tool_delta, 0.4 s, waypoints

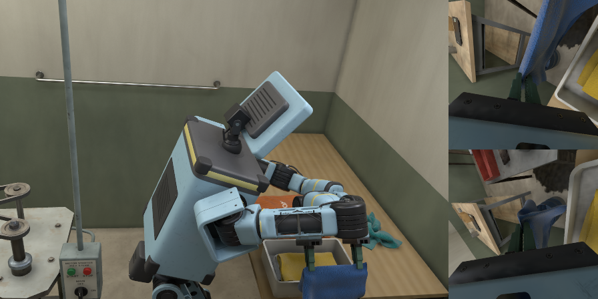R 399 983 1044, 13 75 -65, -15 66 73, 4. L 569 979 1069, 12 75 -65, -12 66 74, 9. Base. Camera 1981, 5 47 88, 99 -11 0

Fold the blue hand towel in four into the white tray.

R499545498507500499498 L500544499507500499496
